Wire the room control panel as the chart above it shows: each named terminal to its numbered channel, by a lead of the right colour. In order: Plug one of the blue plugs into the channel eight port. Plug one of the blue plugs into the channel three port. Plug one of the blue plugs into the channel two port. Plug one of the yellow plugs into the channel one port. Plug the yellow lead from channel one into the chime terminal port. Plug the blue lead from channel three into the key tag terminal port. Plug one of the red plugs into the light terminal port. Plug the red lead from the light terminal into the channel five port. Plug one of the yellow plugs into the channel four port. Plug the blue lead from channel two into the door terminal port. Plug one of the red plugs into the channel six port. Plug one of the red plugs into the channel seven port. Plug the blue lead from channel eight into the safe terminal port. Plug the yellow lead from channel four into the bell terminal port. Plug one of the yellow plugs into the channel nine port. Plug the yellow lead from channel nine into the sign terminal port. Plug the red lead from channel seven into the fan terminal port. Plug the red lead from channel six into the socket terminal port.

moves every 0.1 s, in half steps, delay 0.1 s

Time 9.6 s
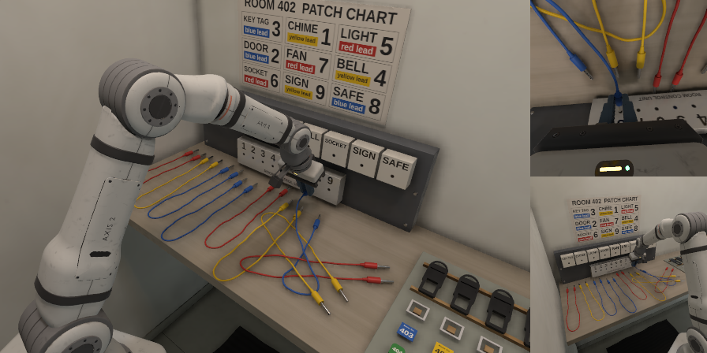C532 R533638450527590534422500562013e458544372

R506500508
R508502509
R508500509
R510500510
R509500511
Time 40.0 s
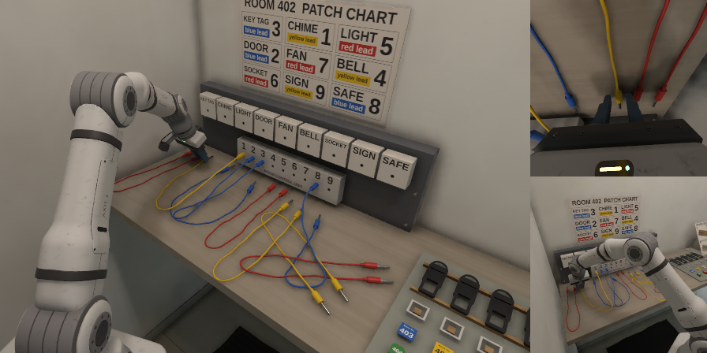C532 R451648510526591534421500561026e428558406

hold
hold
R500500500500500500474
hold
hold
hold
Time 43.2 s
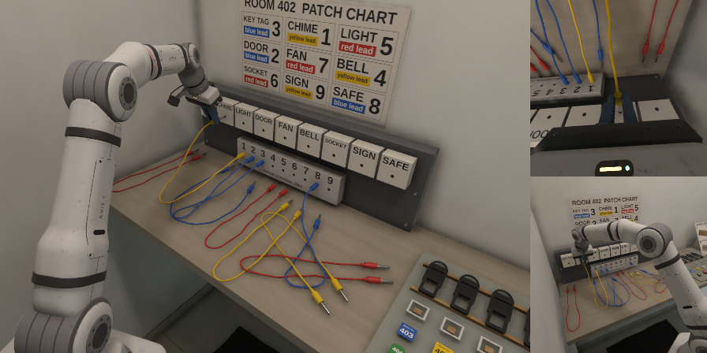C532 R463610507526591533421500562013e432550396

R508500509
R508500509
R508500509
R506500508
R506500508
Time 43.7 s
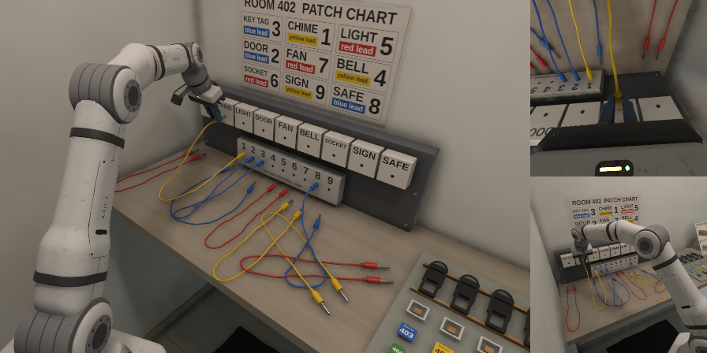C532 R465610509526591533421500562013e433552398

R508500509
R509500511500500500500
R510500512
R509500511
R509502511
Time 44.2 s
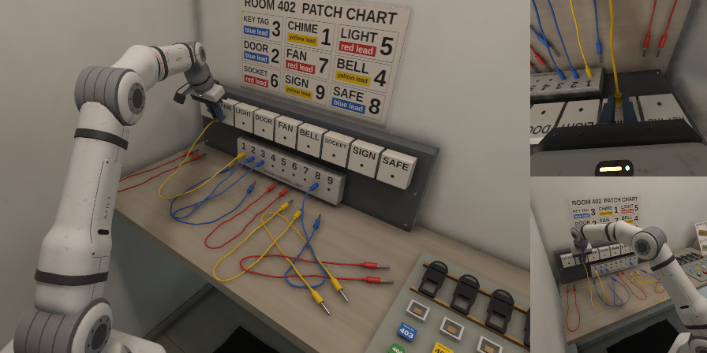C532 R466610510525591532421500562013e434554400

R511502514
R513502516
R515502519
R514502517502500499500
R511502514
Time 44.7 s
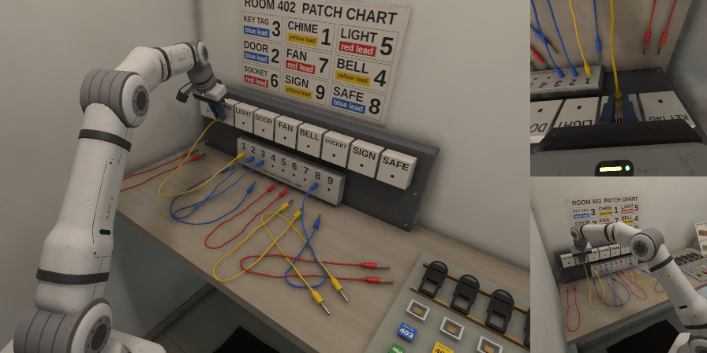C532 R468610512525591532422500562013e435556402

hold
R505502506
R503502503
R500502500
R499502498
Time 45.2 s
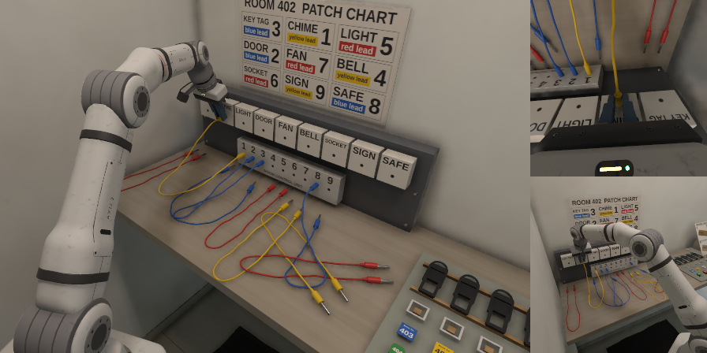C532 R468610513526591533422500562013e435556403

hold
hold
R499500498498500501513
hold
hold
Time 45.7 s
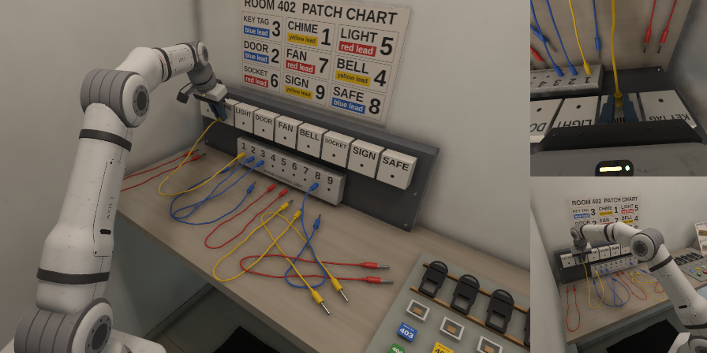C532 R468610513526591533422500562019e435556402

hold
R500496497
R494480492
R490464485
R495462471500498500500
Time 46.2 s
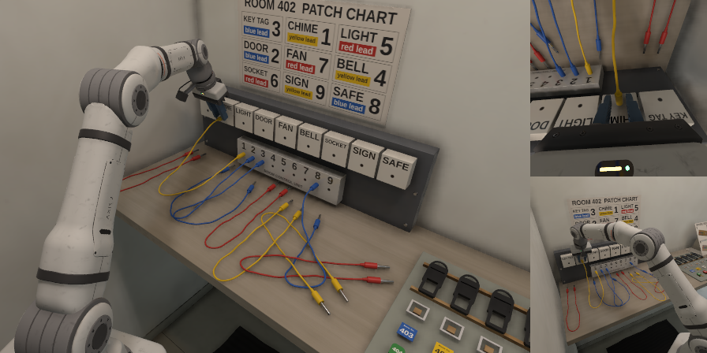C532 R467608512526591533422500562026e435555402

R505474458500496500500
R521500440500492500500
R533526427500488500500
R543548419500486500500
R543556419500484500500
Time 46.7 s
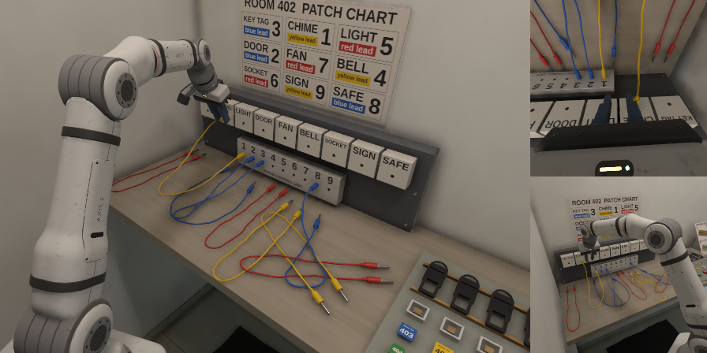C532 R471608498524591535418500557026e435547390

R541560421500484500500
R541560421500484500500
R544562421500486500500
R543560422500486500500
R541560423498486501500
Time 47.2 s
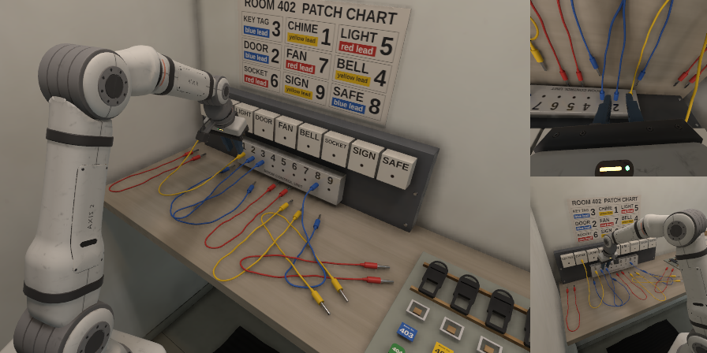C532 R482623478518591538411499545026e437540376

R538556429499486498500
R530546442499490498500
R521530460500492500500
R511514478
hold
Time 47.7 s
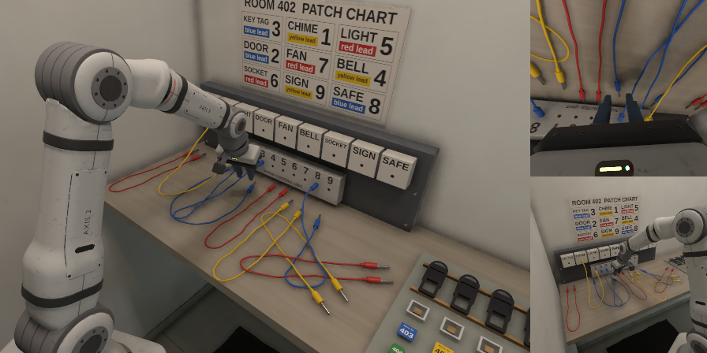C532 R490635463514590540406499535026e440538369

hold
hold
hold
R503516510499498498494
R506534521
R510554528497498500500
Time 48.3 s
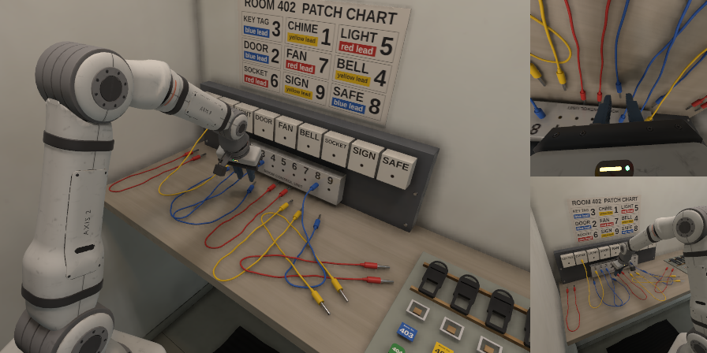C532 R490636463515591540406500535026e441538370

R510562528498498501500
R509554524
R507540518
R502520509502500499500
R500508503
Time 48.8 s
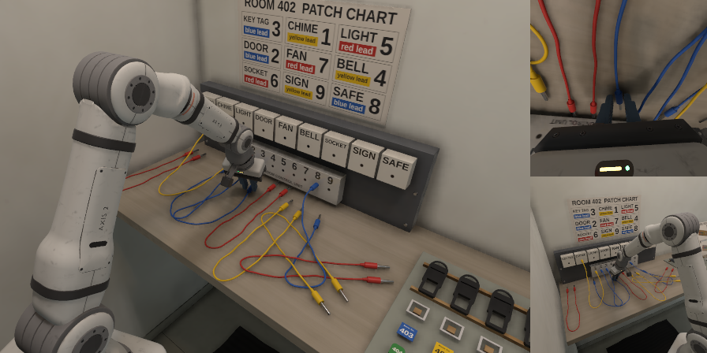C532 R492649470514591539406500534020e446544380

hold
hold
R500500500500500500480
hold
hold
hold
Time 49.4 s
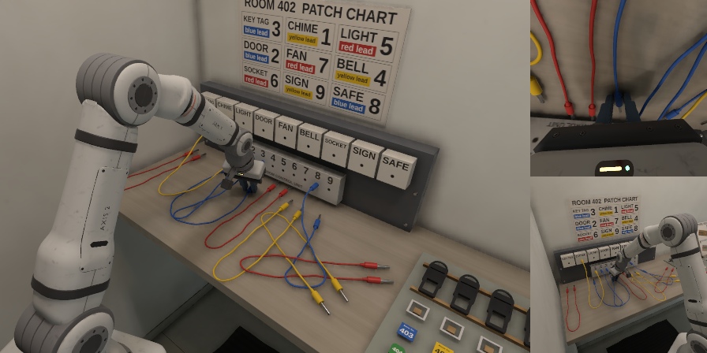C532 R492650470514591539406500534016e446544381

hold
hold
R500496497
R497478490
R492454481
R484424477
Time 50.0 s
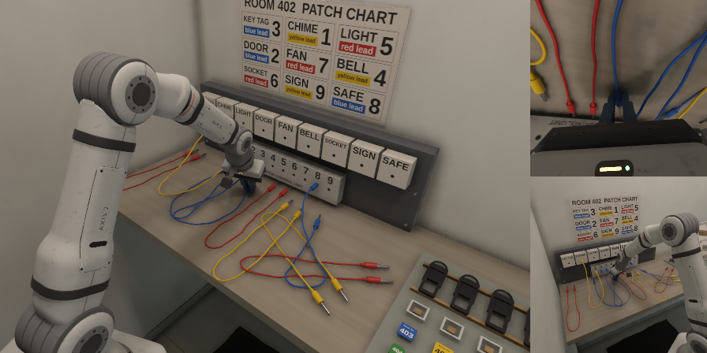C532 R492648469514591539406500534013e446543380

R475408482
R459406507500506500500
R445414534500512500500
R438426557498514501500
R436432564500512500500
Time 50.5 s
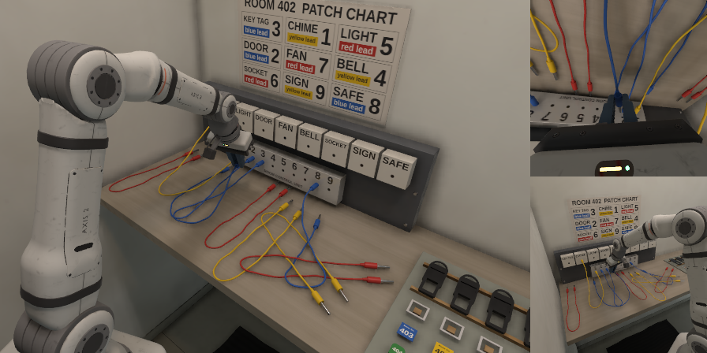C532 R482626470517591538408501539013e438538370

R436434567501512502500
R434434568501514502500
R436434570500514500500
R434438571500512500500
R431450574500512500500
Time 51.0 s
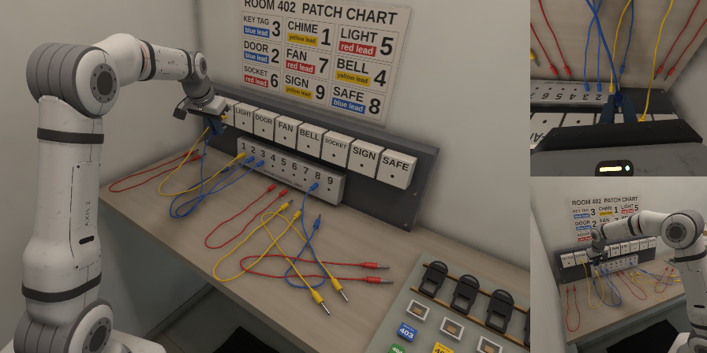C532 R466609488521591536413501549013e432540377

R428470576501514502500
R426500580503514500500
R427524579502512499500
R441538573500510500500
R461538567500510500500
